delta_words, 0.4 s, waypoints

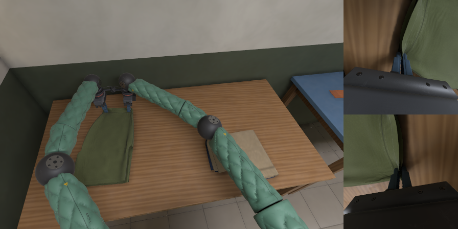R -236 894 722, -8 99 -14, -12 13 98, 9. L -375 896 712, 12 99 -11, 11 -12 -99, 4. Base. Camera 913, 3 79 61, 100 -3 0

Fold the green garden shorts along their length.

R up 7 near 4 tipnear 1 close 1 L up 9 near 4 tipnear 1 close 4 B500500500
